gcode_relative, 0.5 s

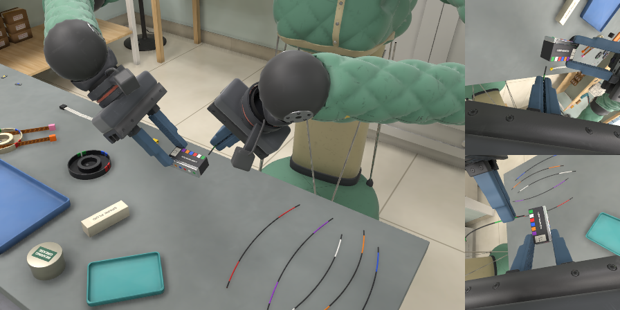R 902 -8 180, -16 63 -76, 96 -8 -27, 29. L 855 55 191, -24 -64 -73, 10 -77 63, 1. Camera 1400 357 611, -72 -37 -58, -46 89 0

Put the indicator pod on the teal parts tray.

T1 G91 G1 X0.0 Y0.0 Z0.0 A0.0 B0.0 C0.0 S0.0
T2 G91 G1 X10.1 Y-0.8 Z-2.0 A-0.1 B-0.3 C0.0 S3.7
